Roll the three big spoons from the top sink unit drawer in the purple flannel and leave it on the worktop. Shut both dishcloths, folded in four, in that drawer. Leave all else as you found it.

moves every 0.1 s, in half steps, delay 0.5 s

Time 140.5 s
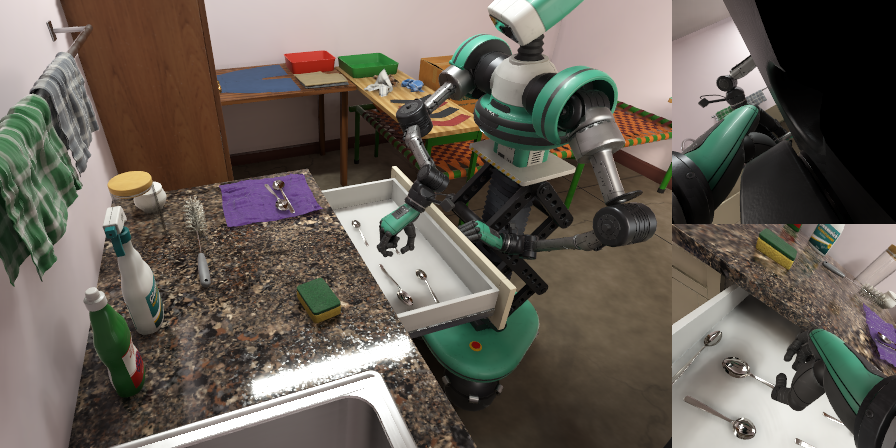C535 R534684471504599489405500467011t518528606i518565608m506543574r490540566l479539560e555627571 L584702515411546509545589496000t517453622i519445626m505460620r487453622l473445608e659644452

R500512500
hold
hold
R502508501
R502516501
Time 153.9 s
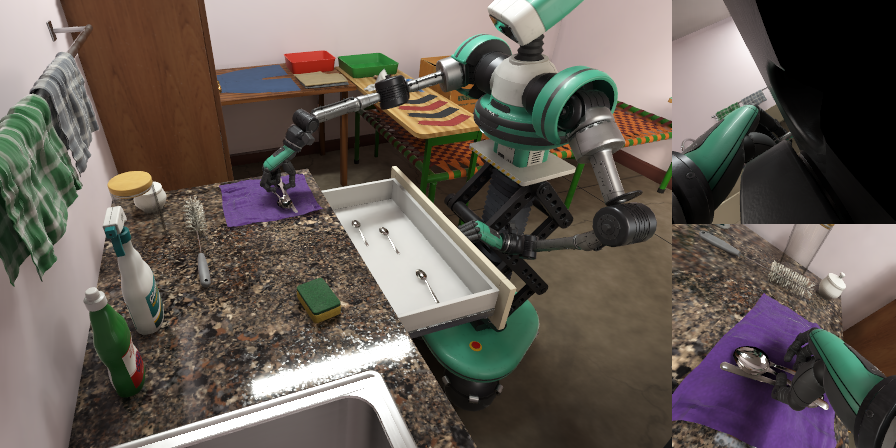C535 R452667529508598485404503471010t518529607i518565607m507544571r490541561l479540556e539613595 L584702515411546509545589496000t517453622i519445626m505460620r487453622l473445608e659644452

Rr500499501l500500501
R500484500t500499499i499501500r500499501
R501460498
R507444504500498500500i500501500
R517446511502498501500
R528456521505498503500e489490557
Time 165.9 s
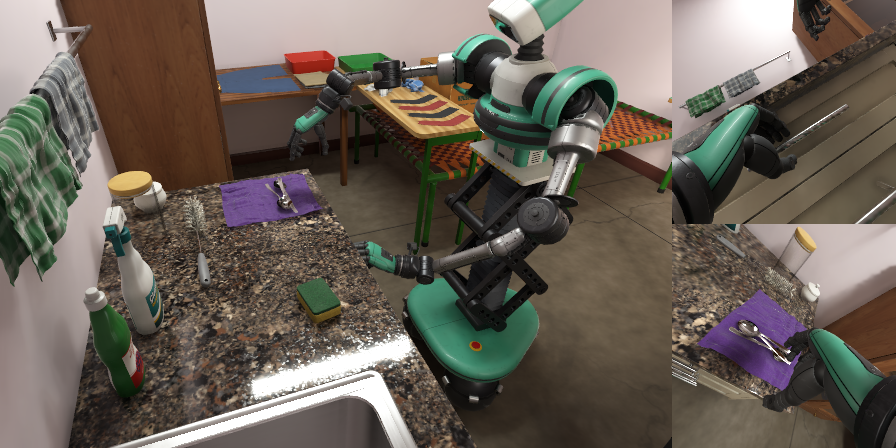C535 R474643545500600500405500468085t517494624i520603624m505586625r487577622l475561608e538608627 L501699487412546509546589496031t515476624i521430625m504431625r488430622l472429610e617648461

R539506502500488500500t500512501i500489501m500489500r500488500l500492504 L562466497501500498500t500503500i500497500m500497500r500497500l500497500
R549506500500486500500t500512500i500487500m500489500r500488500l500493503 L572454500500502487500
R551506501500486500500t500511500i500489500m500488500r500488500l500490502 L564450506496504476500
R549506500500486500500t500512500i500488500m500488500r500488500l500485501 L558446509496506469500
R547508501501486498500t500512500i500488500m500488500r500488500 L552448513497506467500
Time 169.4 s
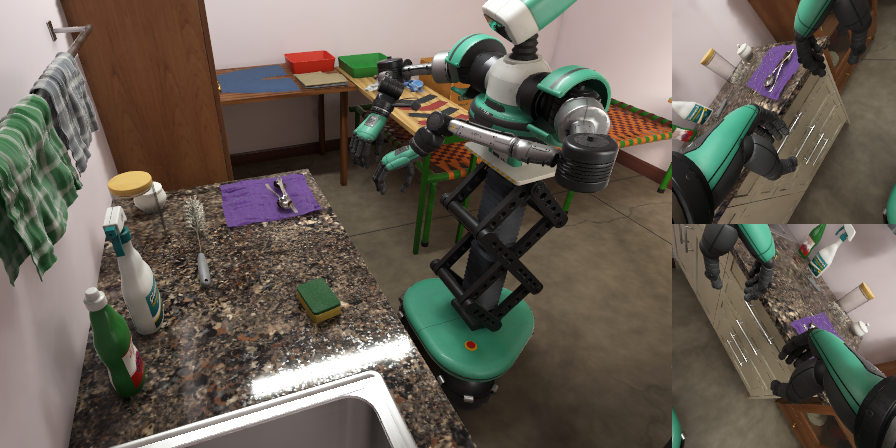C535 R520650546500600500434499425035t515522624i521572626m504572626r488573622l472575609e543613649 L533650506499600500598501481036t515479624i521427625m504428625r488427622l472426610e614598438

B541480500
B542480500
B542480500
B541480500
B539481500
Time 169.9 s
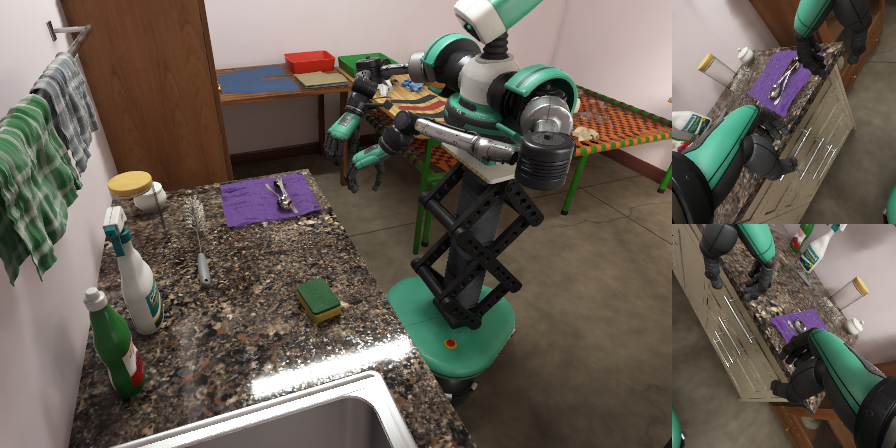C535 R498650549500600499434500425035t515522624i521572626m504572626r488573622l472575609e525613651 L512650509499600500598501481036t515479624i521427625m504428625r488427622l472426610e595598440

B536483500
B533484499
B529486500
B524488500
B519491500
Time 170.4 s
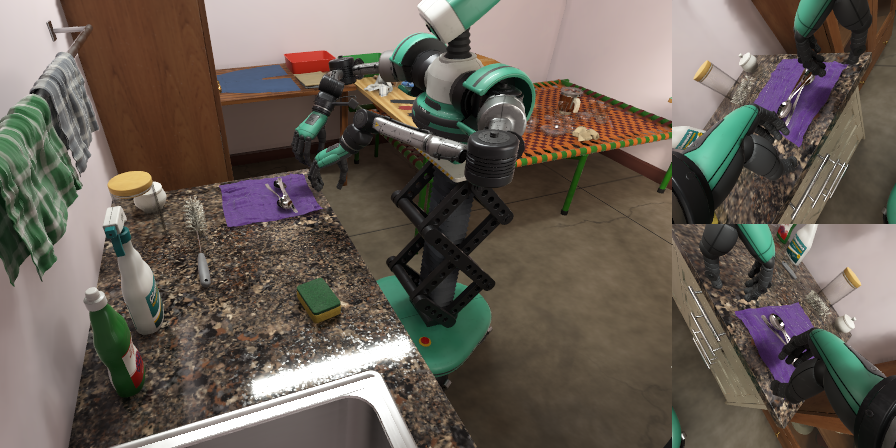C535 R474650552500600499434500425035t515522624i521572626m504572626r488573622l472575609e501613654 L487650512500600500598500481036t515479624i521427625m504428625r488427622l472426610e571598443

B514494500
B508497500
hold
R504498500
hold
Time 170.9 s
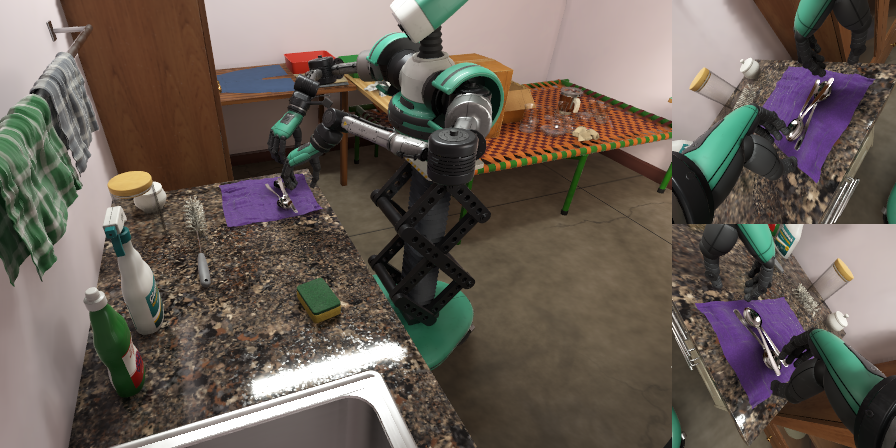C535 R456650554500600499434500425035t515522624i521572626m504572626r488573622l472575609e482613657 L470650514500600500598500480036t515479624i521427625m504428625r488427622l472426610e553598445

hold
hold
R508514502 L505514503
R519526503 L515526505
R527532505 L521532508
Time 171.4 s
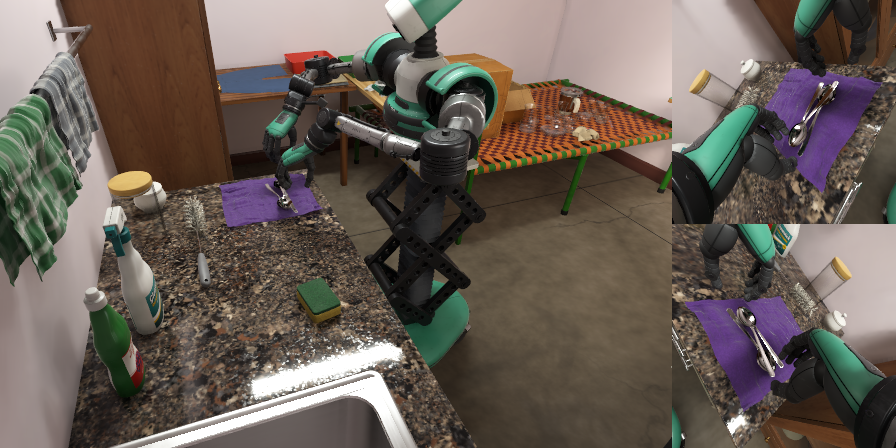C535 R454650554500600500434500425035t515522624i521572626m504572626r488573622l472575609e478613657 L467650515500600500598500480036t515479624i521427625m504428625r488427622l472426610e549598446

R527530505499500502500 L521532508
R524532505 L519532507
R522532505 L519532507501500503500
R522532505 L519532507
R523532503498498499500 L517532506
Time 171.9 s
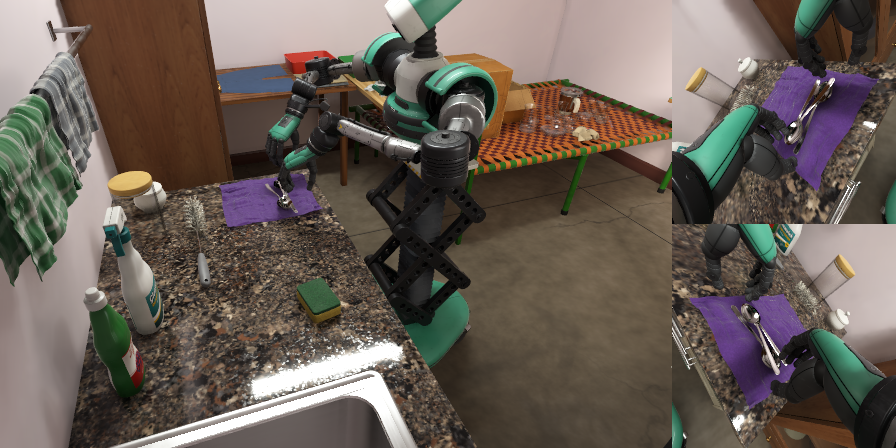C535 R456654555500600500434500425035t515522624i521572626m504572626r488573622l472575609e479614658 L469654515500600500598500481036t515479624i521427625m504428625r488427622l472426610e549599446

R514536503 L511534505
R506536501500500500500 L505534503
R502522501 L500522500
R500508500
hold
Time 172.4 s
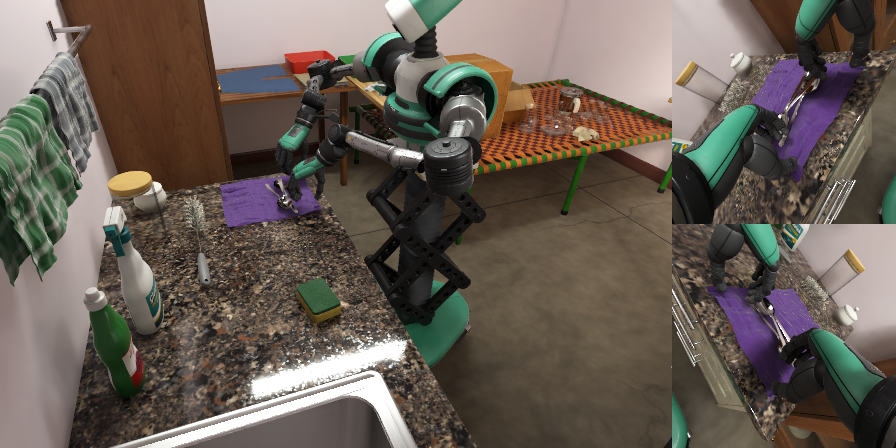C535 R462662556499600499434499425035t515521624i521572626m504572626r488573622l472575609e481617660 L474662517498600500598502481036t515479624i521427625m504428625r488427622l472426610e551603445

hold
hold
hold
R500500500 L500500500
hold
R500502500 L502502501
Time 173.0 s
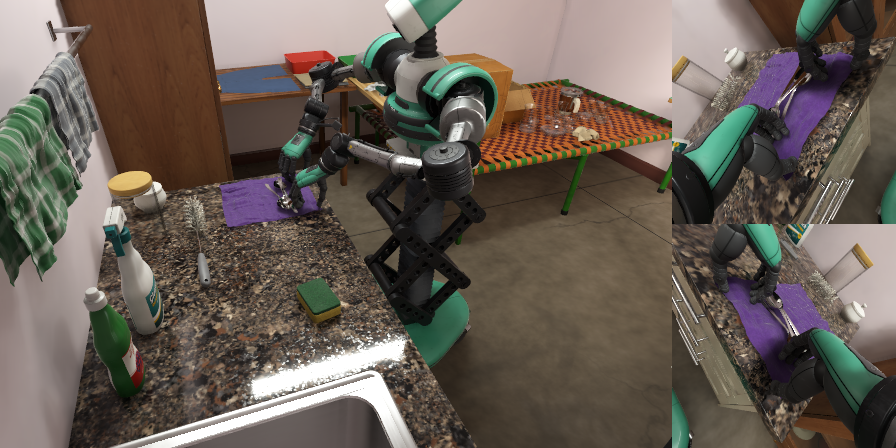C535 R464668556499600499434499425035t515521624i521572626m504572626r488573622l472575609e483620661 L475668518499600500598502481036t515479624i521427625m504428625r488427622l472426610e551606445

hold
R500504500 L500502500
L500502500
R502502501 L500504500
R502502501
R500504500 L500502500
L500502500
R500502500 L500502500
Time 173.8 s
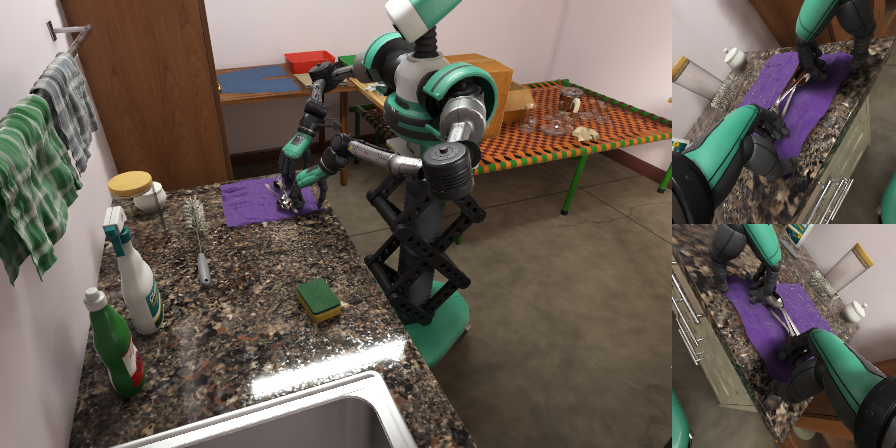C535 R464669556499600499434499425035t515521624i521572626m504572626r488573622l472575609e483620661 L475668518498600500598502481036t515479624i521427625m504428625r488427622l472426610e551606445

L500502500
L500502500
hold
hold
Rt500505500i500494500m500494500r499495500l500495500 Lt500495500i500505500m500505500r500505500l500504500
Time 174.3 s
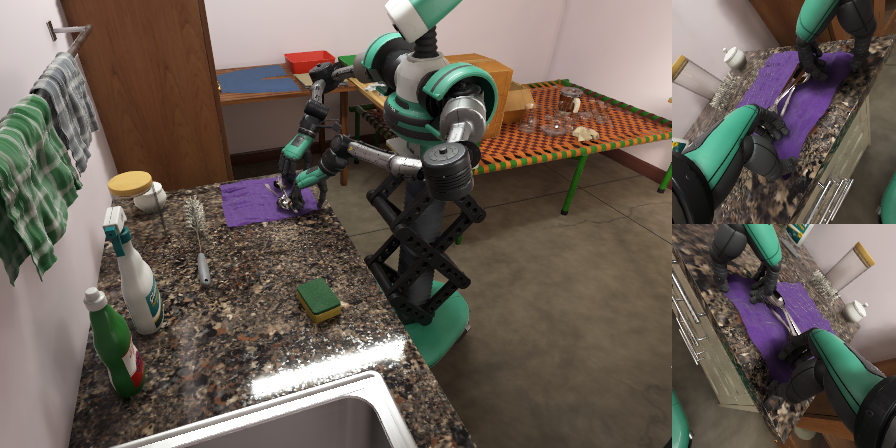C535 R464669556499600499434499425036t515521624i521572626m504572626r488573622l472575609e483620661 L475669518498600500598502481036t515479624i521427625m504428625r488427622l472426610e551606445

hold
Ri500494500r500495500l500495500 Li500505500r500505500l500505500
Rt500505500i500494500m500494500r500495500l500495500 Lt500496500i500505500m500505500r500505500l500505500
Rt500505500i500494500m500494500r500495500l500495500 Li500505500m500505500r500505500l500506500
Rt500505500i500494500m500494500r500495500l500495500 Lt500497500i500505500m500505500r500505500l501506500
Rt500506500i500494500m500494500r500495500l501494500 Lt501496500i500505500m500505500r500505500l501506500
Rt500507500i500494500m500494500r500495500l501494500 Li500505500m500505500r500505500l500506500
R500502500i500494500m500494500r500495500l500495500 Lt500496500i500505500m500505500r500505500l500506500
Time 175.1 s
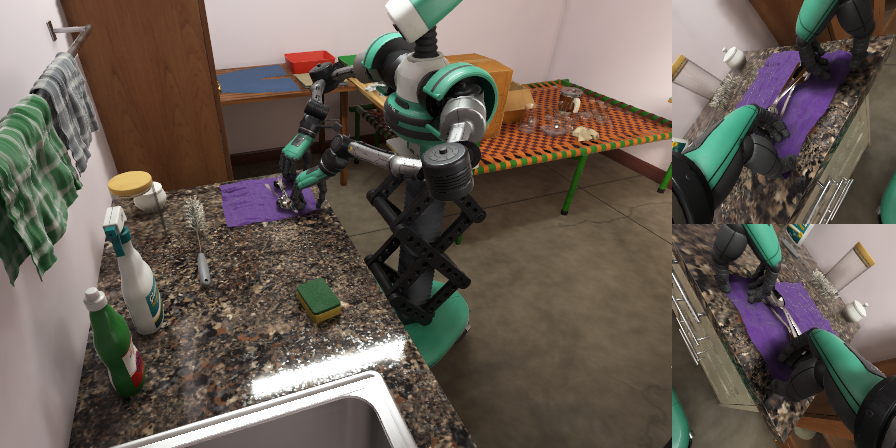C535 R464669556499600499434499425027t515524625i521566626m504567626r487568622l472570609e483620661 L475669518499600500598501481028t515475624i521432625m504432625r488432622l472430610e551606446

Rt501508499i500493499m500494499r500495500l500495500 Lt500496500i500506500m500505500r500505500l500506500
R498500499t501508499i500493499m500494499r500495500l500495500 Lt500496500i500506500m500505500r500505500l500506500
R498502499t500508499i500494499m500494499r500495500l500495500 Lt500496500i500507499m500505500r500505500l500506500
Ri500496499m500495500r500495500l500495500 Lt500495500i500507499m500505500r500505500l500506500
Rt500505500i500496499m500495500r500495500l500495500 Lt500495500i500507499m500505500r500505500l500505499
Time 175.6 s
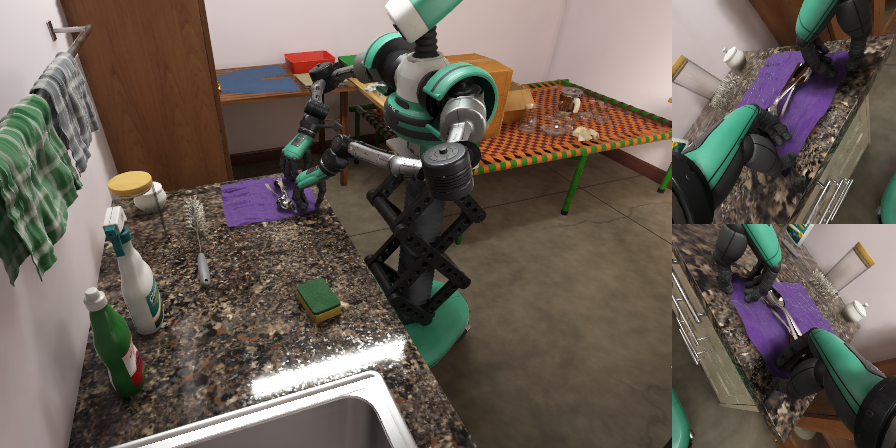C535 R464669556499600499434499425016t515527625i521559626m504559626r487561622l472563609e483620661 L475669518499600500598502481018t515472624i521438626m504439625r488438622l473438610e551606446

Rt500506500r500495500l500494500 Lt500495500m500505500r500506500
Rt501516495i499492497m500496498r500495500 Lt500494500i500505499m500505500
Rt503531486i497483492m501491495 Lt500494500
Rt506542477i496476488m501487493 Lt500494499
Ri496477488 L501502498t500493499
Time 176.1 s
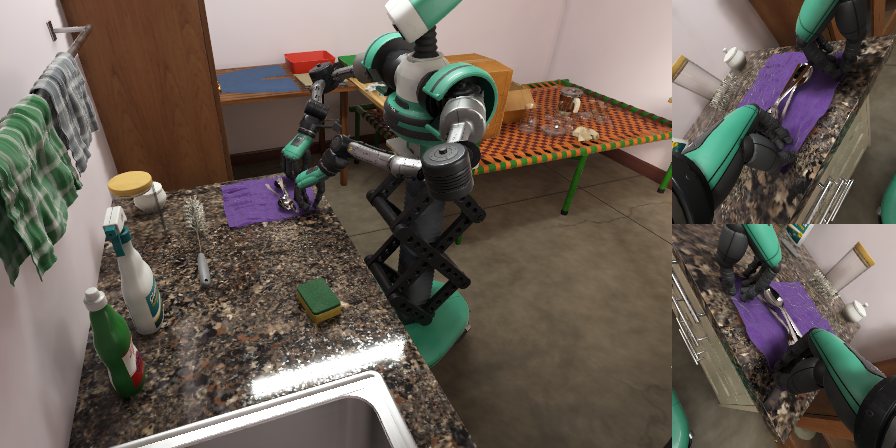C535 R464669556499600499434499425000t515536625i521550626m504550626r487553622l472554609e483620661 L475669518498600500598502481004t515466624i521447625m504447625r488447622l472448610e551606446

Lt500493499
Rm500487493
Li499502499m500502499
Lt502483493i498510496m501506497
Ri496477488 Lt504469485i497518492m501510495
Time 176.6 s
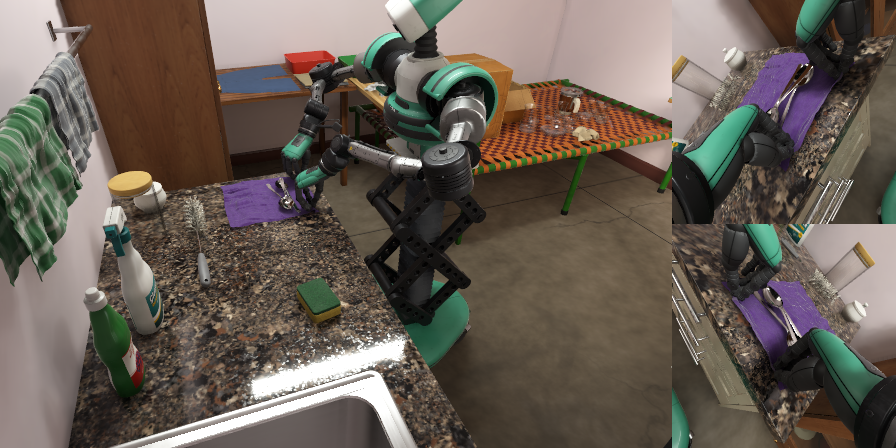C535 R464669556499600499434499425000t515540625i523549625m504549626r487547622l472549609e483620661 L475669518498600500598502480000t515461625i522452625m504452626r488453622l472451609e551606445

L500500500t505461477i497523488m502513493
L500500500
L500502500m502510494
Lt508469481
Li497521489
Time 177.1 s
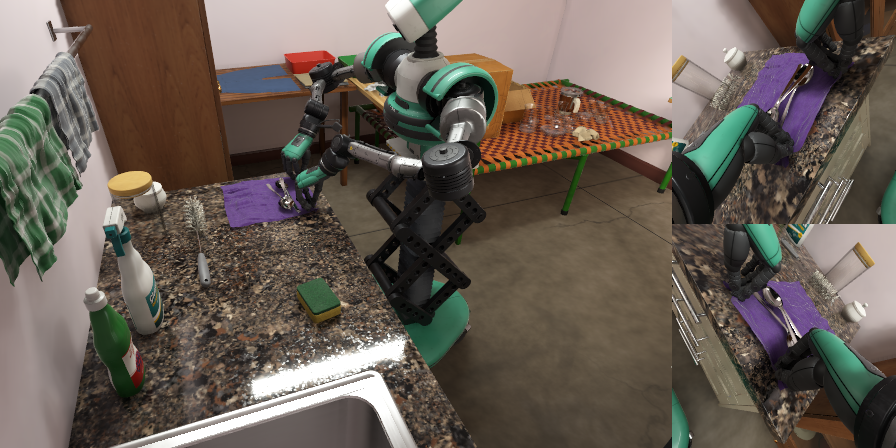C535 R464669556499600499434498425000t515540624i522549625m504549626r487547622l472548609e483620661 L475669518498600500598502480000t515458625i522451625m504452626r488453622l472451609e551606445

hold
hold
hold
R500496500 L498494499
R497490501 L498488499
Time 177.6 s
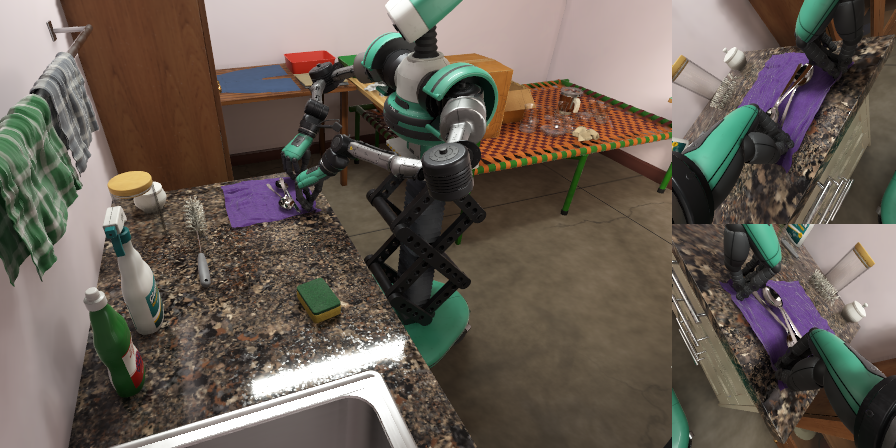C535 R464669556499600499434498425000t515540624i522549625m504549626r487547622l472548609e483620661 L475669518498600500598502481000t513450622i521452625m505454625r488453622l472451609e551606445

R498484499 L498484499
R498482499 L498482499
R498482499 L498482499
R498484499 L498484499
R498484499 L498484499
R498484499 L498484499t500507502i499498500m499495500r500496500l501496500
hold
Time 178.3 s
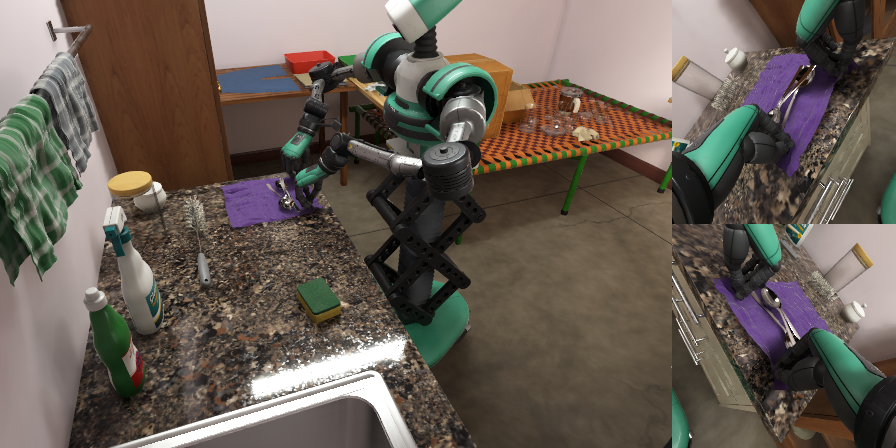C535 R464668556499600499434499425000t515540624i522549625m504549626r487547622l472548609e483620661 L475667518499600500598501481000t515450622i522452625m505455625r488453622l472451609e551606445

R500496500 L500496500r500497500
Lt502486493i498511496m500502499
Lt502488494i499511496m499502499
Lt501494496i499508497m499500500
L502500501t500504499i500499500m499494501r500494501l498494501
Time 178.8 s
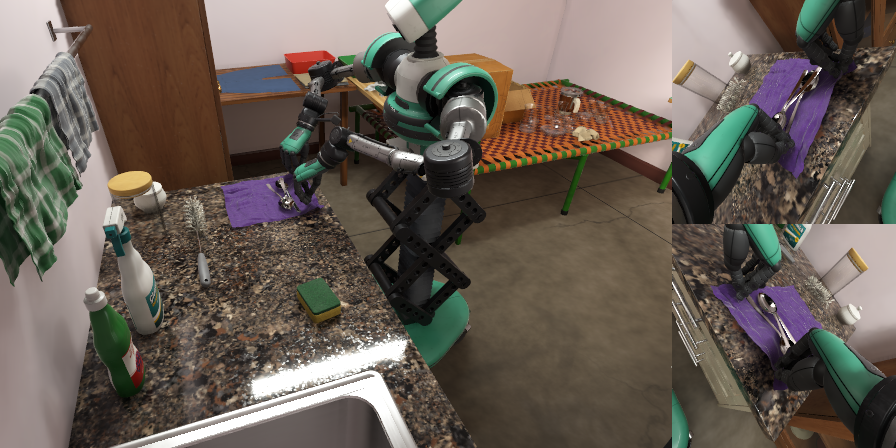C535 R463663556499600499434499425000t515540624i522549625m504549626r487547622l472548609e482619660 L474663517498600500598502481000t515450622i522451625m505454625r488452622l472450609e552604445

L505500503t499521502i501486502m499482503r500489500l500489501
L507502504t499531502i501476502m498474503r500477501l500480501
L504502504t499531502i500477501m499480502r500482500l501482500
L504502504t500518501i499484500m501487500r500489499
L506500505i498494499m500495499r500496499l500494499
